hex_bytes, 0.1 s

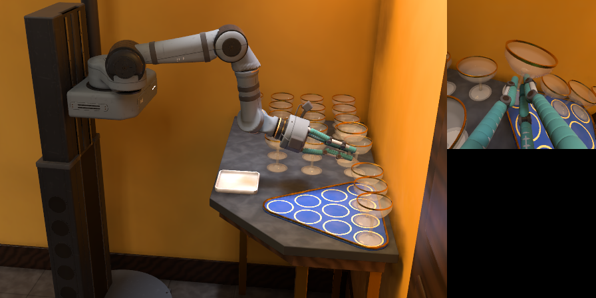R 369 683 1526, 95 28 -15, 16 -83 -53, 15. Base. Camera 801, 0 40 91, 100 -1 0

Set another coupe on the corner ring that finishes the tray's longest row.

78F7B787E80D8127F8EB6800800800
